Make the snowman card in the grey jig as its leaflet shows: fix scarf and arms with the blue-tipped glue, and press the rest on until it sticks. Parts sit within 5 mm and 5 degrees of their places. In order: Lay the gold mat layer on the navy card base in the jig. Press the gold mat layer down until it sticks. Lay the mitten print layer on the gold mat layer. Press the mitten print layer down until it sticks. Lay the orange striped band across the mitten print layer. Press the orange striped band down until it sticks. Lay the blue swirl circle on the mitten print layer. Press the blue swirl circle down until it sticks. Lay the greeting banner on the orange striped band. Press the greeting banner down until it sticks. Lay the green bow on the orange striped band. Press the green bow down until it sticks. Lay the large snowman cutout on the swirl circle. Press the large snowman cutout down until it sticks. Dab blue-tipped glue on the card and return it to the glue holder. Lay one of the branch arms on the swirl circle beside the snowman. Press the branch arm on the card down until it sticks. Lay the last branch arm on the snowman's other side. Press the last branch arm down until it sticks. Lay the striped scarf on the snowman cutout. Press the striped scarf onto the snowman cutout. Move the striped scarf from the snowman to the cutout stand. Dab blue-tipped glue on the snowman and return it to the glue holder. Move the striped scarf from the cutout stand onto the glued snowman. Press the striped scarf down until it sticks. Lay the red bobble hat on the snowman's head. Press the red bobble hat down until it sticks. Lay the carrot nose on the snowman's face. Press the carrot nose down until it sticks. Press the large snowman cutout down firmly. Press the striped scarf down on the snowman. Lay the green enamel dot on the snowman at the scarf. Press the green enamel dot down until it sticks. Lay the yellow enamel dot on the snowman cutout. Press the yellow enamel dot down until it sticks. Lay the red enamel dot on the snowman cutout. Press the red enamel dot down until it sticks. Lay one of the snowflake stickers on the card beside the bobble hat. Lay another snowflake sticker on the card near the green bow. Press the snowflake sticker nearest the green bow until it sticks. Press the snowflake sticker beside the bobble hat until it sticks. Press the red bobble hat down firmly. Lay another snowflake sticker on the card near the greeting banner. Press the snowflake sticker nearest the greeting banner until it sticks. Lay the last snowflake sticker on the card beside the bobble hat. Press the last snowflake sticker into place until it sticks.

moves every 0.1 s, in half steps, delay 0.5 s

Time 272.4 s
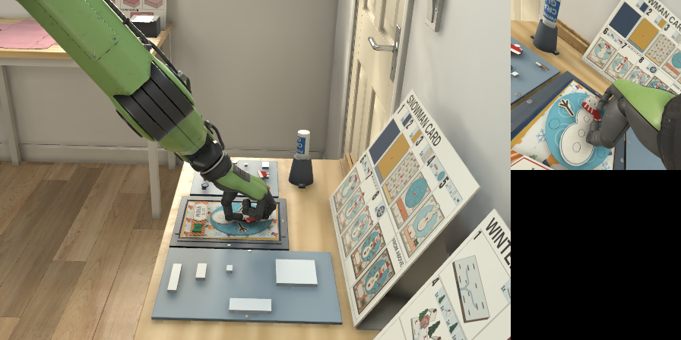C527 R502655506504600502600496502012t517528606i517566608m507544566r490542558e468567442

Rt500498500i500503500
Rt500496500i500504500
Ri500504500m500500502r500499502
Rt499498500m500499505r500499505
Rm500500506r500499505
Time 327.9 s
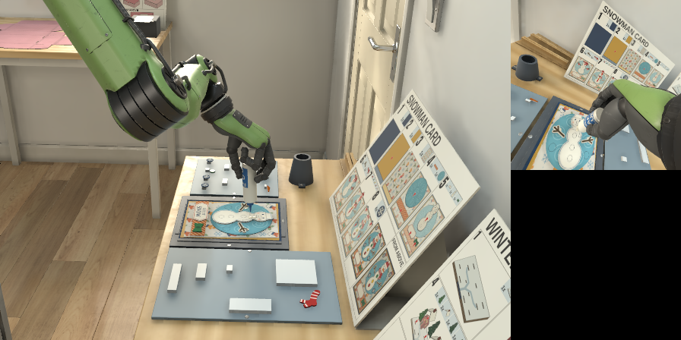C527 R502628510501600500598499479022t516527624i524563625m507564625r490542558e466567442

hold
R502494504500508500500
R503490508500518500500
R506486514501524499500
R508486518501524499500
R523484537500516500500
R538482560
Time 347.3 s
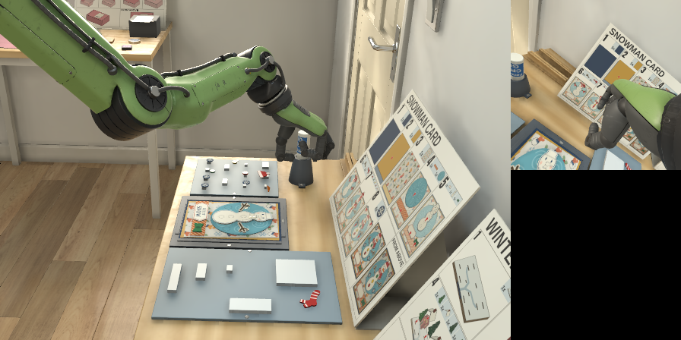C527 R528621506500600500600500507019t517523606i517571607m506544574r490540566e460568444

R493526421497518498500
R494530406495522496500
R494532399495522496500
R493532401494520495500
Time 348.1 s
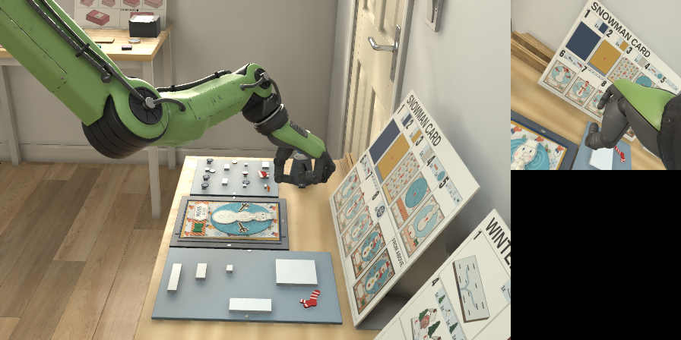C527 R527627489502600497600498494019t517523606i517571607m506544574r490540566e459570432

R494550406504510495500
R494550409505510496500
R495542422504508498500
R496532438503506500500
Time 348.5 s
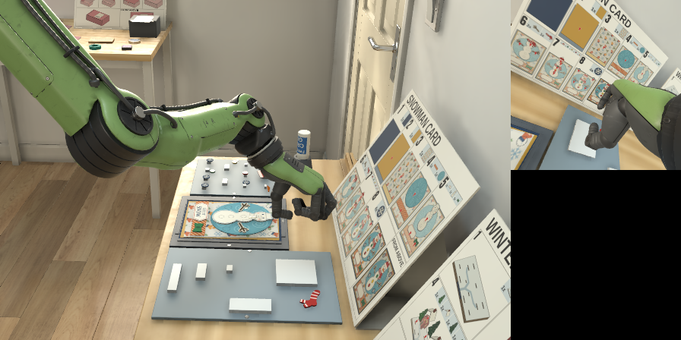C527 R525635469505600495598494481019t517523606i517571607m506544574r490540566e458569418

R497518466
R498506486
hold
hold
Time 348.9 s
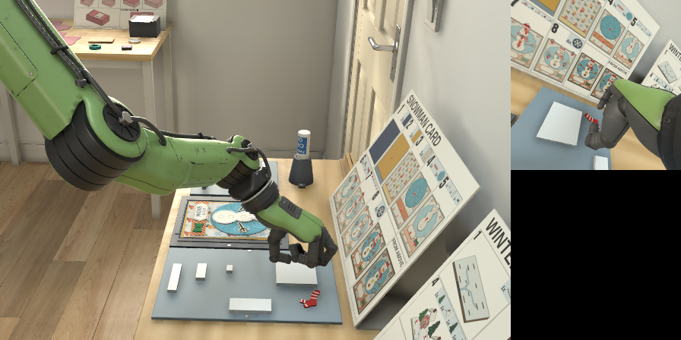C527 R524645450507600497596492474019t517523606i517571607m506544574r490540566e456567405

hold
hold
hold
hold
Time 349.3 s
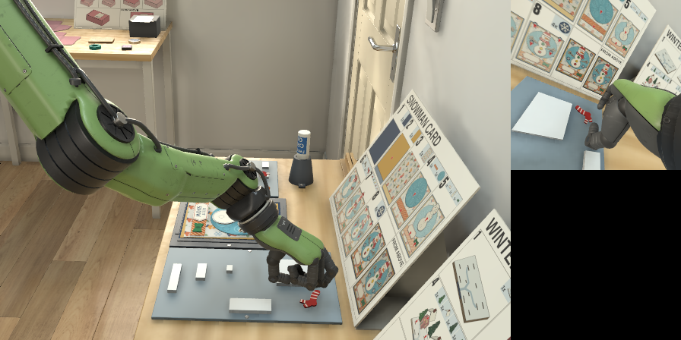C527 R524648444508600498596492472019t517523606i517571607m506544574r490540566e455565401

hold
R509516501500500503500
R519534501
R520540502501500506500
R518534503
R509526501502500504500
R503516500
hold
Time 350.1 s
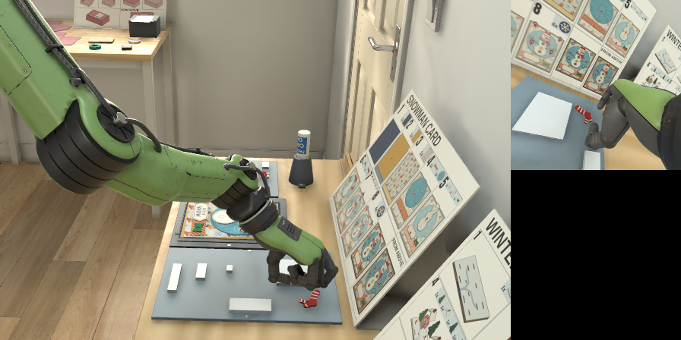C527 R524649444507600498596492472019t517523606i517571607m506544574r490540566e455566402

hold
Rt500499501
hold
Rt500504501i500496501
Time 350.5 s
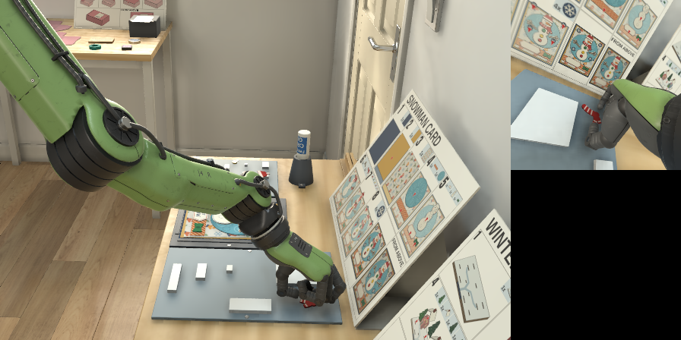C527 R528657445504600498596496472019t517523606i517571607m506544574r490540566e455570410

hold
Ri500495500
Rt501503500i501494500
hold
Rt500498500i500499499
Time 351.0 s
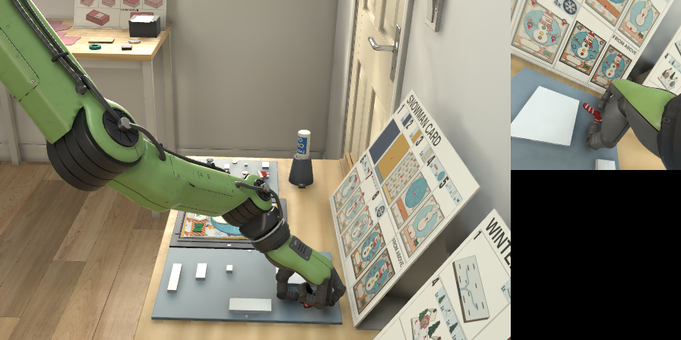C527 R527658445503600499596496472019t517523606i517571607m506544574r490540566e455570410

R500500500t500501499i500497498m500500499r500500499
Rt500504498i501495497m500500497r500500497
R500498500
Rt500505498i501494498m500500497r500500497
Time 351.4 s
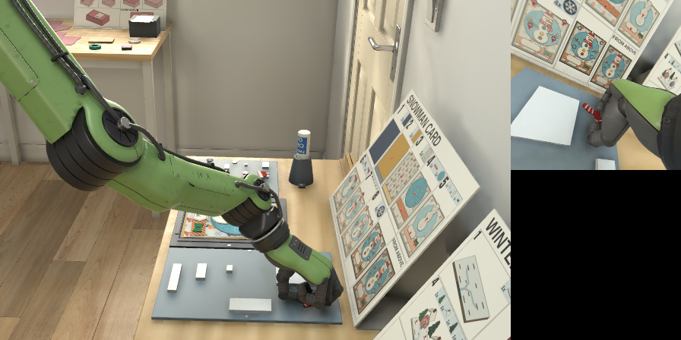C527 R527657445504600499596496472013t517527607i517566608m506544574r490540566e455570410

Rm500500497r500500497
Rm500500497
Rm500500497r500500497
hold
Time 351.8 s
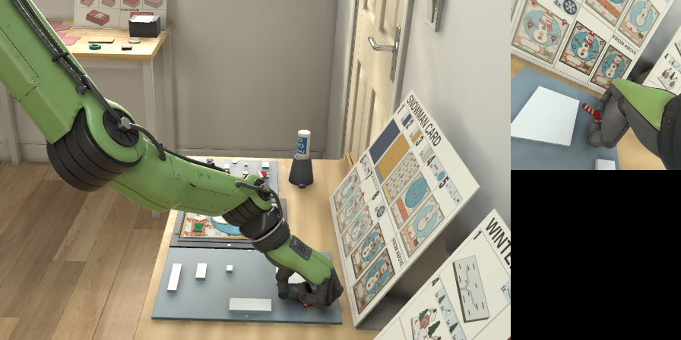C527 R527658445503600499596496472013t517526606i518566608m506544572r490540564e455570410

R500494500t500503499i501494498m500500497r500501497
R500488500500500497500t500502499i501495498m500500497
R498482499m500501498r500502499
R498480499497500498500
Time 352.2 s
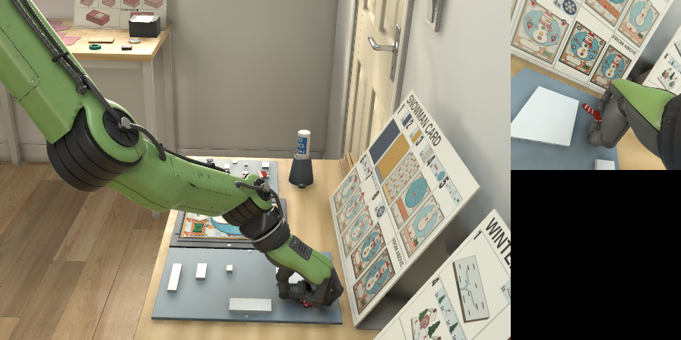C527 R527657444504600499596496472013t517527607i517566608m506544568r490540561e455570410

R500476500497500498500m500500501r500501501
R500474503497502498500m500500502
R500482500i500496499r500499502
R498494499
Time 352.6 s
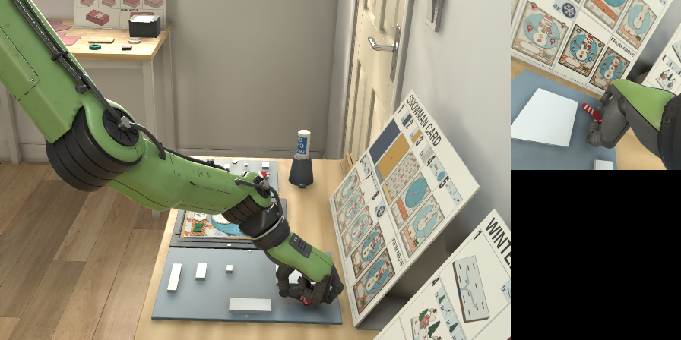C527 R527656444504600499596495472013t517527607i518566608m506544565r490541557e455569409

R498500499500500500500t500501499m500499501
hold
Ri501496498 B500500501
Rt499501499m500500501r500500501 B500500509
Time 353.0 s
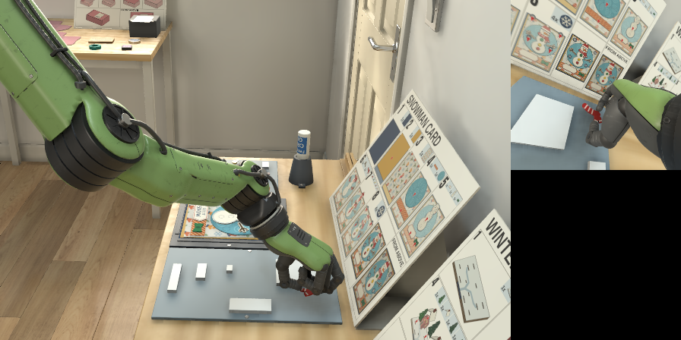C527 R527651444506600496596493471013t517527607i518566608m506544566r490542558e456568406

B500500523
R500500503 B500500540
R501498506 B500500554
B500500565
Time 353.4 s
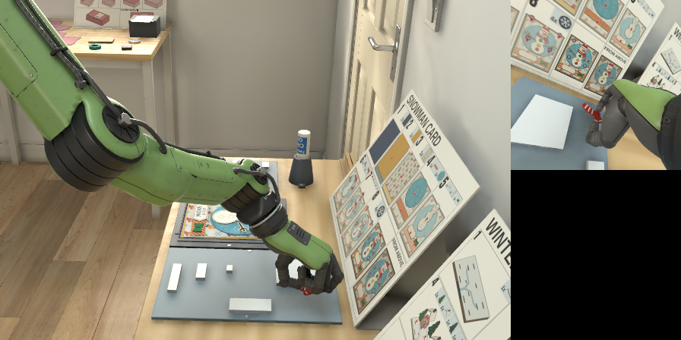C527 R527651444506600496596493471013t518527607i517566609m506544567r490541560e456567406

R499498504 B500500572
B500500575
B500500572
R499500498 B500500565
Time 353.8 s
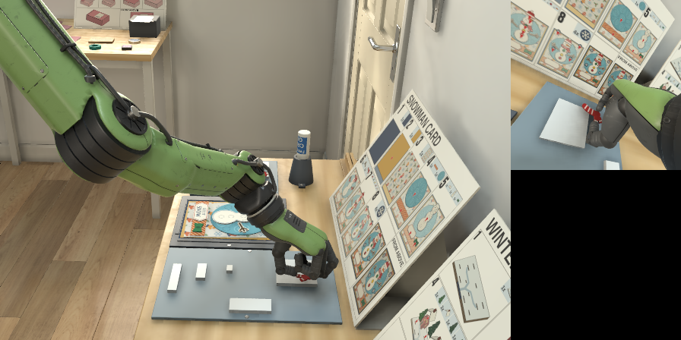C527 R526651457507600497597493479013t517526607i518565608m506544568r490541560e457567411

B501500556
B501500543
R501500497 B500500526
hold
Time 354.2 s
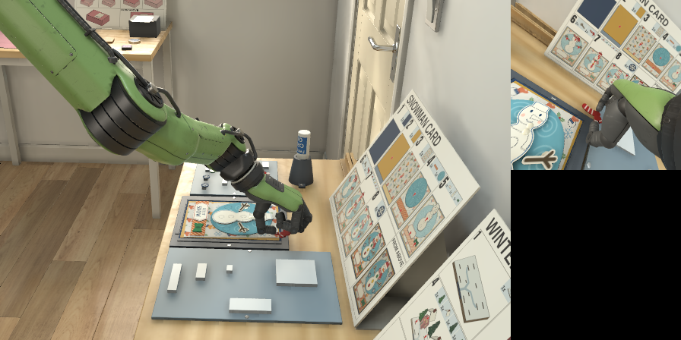C527 R517651491507600498600493499013t517526607i518565608m506544568r490541560e459567431

R502500495
hold
hold
hold
